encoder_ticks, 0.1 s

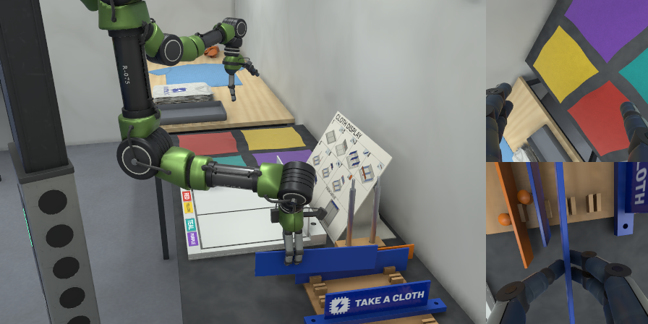R joints 44 -5 94 34 -101 71, 358 -408 110, -1 -7 -100, -38 -92 7, 0, tips 0 -9 144, 12 7 147, -12 7 146. L joints 19 41 60 0 -110 -1, 714 437 294, 48 16 -87, -82 -27 -50, 126, tips 0 75 145, 12 -74 147, -12 -74 147. Torso joints 837. Base. Camera -207 -1196 795, 44 80 -41, 87 -49 -2
2543,1988,3119,2440,903,2857,0,0,-9,144,12,7,147,-12,7,146,2264,2511,2729,2047,793,2038,126,0,75,145,12,-74,147,-12,-74,147,837,0,0,2048

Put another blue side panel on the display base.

2549,1946,3210,2441,877,2874,0,0,13,132,12,-11,137,-12,-11,138,2264,2511,2729,2047,793,2037,126,0,75,145,12,-74,147,-12,-74,147,837,0,0,2048
